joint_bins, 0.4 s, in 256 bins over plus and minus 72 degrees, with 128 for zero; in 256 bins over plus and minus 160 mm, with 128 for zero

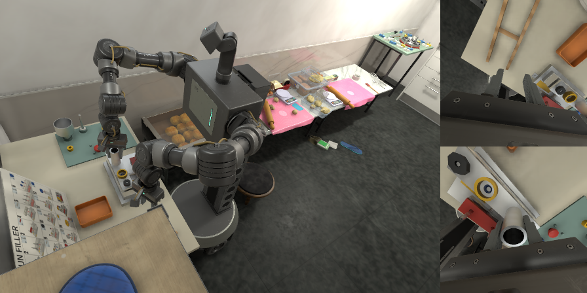R joints 107 8 -114 98 -67 14 118, 511 -75 155, 0 0 -100, 87 -49 0, 39. L joints 122 31 -127 115 -62 17 -166, 487 254 202, 0 0 -100, 43 -90 0, 41. Torso joints 735. Base. Camera 684 779 1118, -48 -52 -71, -83 53 17

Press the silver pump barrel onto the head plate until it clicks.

126 128 127 127 129 127 127 67 128 128 128 127 128 128 127 94 128 128 128 128
